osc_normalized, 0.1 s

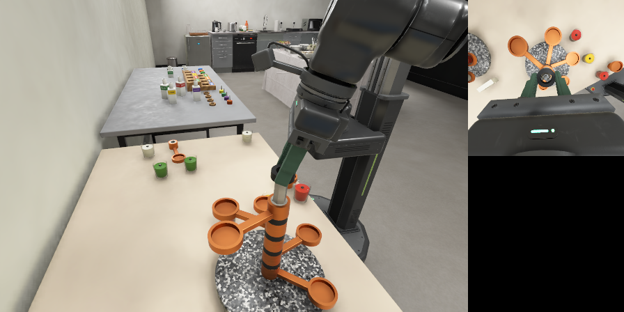R 491 551 291, 24 -10 -96, -39 -92 0, 35. Camera 628 842 502, -16 -84 -51, -98 18 0

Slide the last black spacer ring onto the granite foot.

[-0.002, -0.002, -0.077, 0.000, 0.000, 0.000, 0.54]
